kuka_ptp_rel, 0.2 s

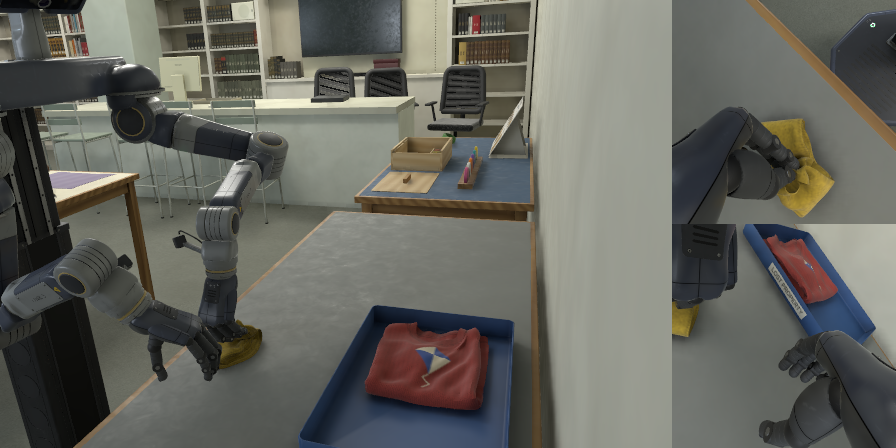R joints -31 -2 40 116 23 -85 -35, 407 -183 97, 0 0 -100, 87 50 0, 59, tips 15 10 125, 21 84 126, 4 84 125, -12 84 122, -28 87 109. L joints 14 69 -105 89 71 -70 -18, 371 19 54, 7 52 -85, 11 85 52, 0, tips 13 -43 124, 22 -50 126, 4 -54 126, -13 -47 122, -28 -49 109. Torso joints 640. Base. Camera 912 -809 599, -32 89 -32, 95 32 -5

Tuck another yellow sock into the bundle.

R: GRIP(59.5)
L: PTP_REL {A1 -5.18, A2 0.14, A3 -0.32, A4 -3.28, A5 -0.44, A6 -2.46, A7 0.89}
